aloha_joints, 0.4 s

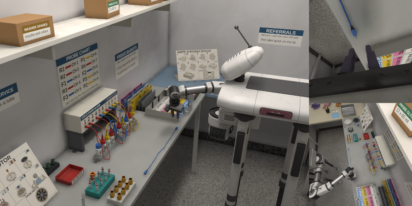R joints 95 107 -85 122 -92 92 -57, 590 -284 954, 4 -34 -94, 99 -8 7, 26. Torso joints 598. Base. Camera 18 1495 1934, 34 -84 -43, -93 -38 0
[1.656, 1.872, -1.490, 2.137, -1.598, 1.599, -0.986, 0.24, 0.598, 0.000, 0.000, 0.000]

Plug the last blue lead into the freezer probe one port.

[1.601, 1.852, -1.663, 2.193, -1.760, 1.576, -0.960, 0.24, 0.598, 0.000, 0.000, 0.000]
